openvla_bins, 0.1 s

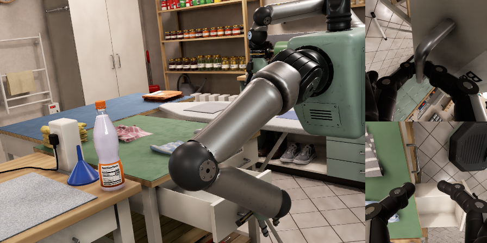R 301 -110 1584, 3 98 17, 73 10 -68, 30, tips 0 -24 145, 23 103 129, 0 23 147, -23 102 129. L 232 273 1253, 1 29 96, -56 -79 25, 0, tips 0 2 142, 23 -85 142, 0 -8 147, -23 -77 145. Base. Camera 1347, -10 -97 -24

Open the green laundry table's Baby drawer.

128 128 128 128 128 128 61 128 128 128 128 128 128 128 128 128 128 128 128 129 128 127 128 129 128 0 128 128 128 128 128 128 128 128 128 128 128 128 128 128 128
